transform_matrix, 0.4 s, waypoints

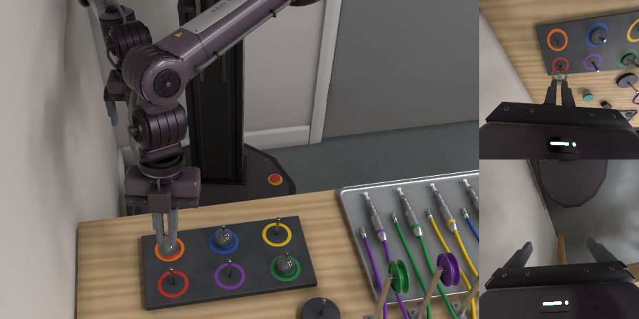R 284 -119 41, 0 0 -100, 0 100 0, 110. L 643 -11 134, 25 0 -97, 0 100 0, 9. Camera 1213 136 947, -67 -3 -74, -5 100 0
right matrix: -1.000 0.000 -0.003 0.284 0.000 1.000 -0.001 -0.119 0.003 -0.001 -1.000 0.041; gripper: 0.110
left matrix: -0.967 -0.004 0.253 0.643 -0.004 1.000 0.002 -0.011 -0.253 0.001 -0.967 0.134; gripper: 0.009

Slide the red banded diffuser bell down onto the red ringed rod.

right matrix: -1.000 0.000 -0.001 0.284 0.000 1.000 -0.001 -0.119 0.001 -0.001 -1.000 0.041
left matrix: -0.966 -0.003 0.259 0.661 -0.002 1.000 0.002 -0.008 -0.259 0.001 -0.966 0.115; gripper: 0.007
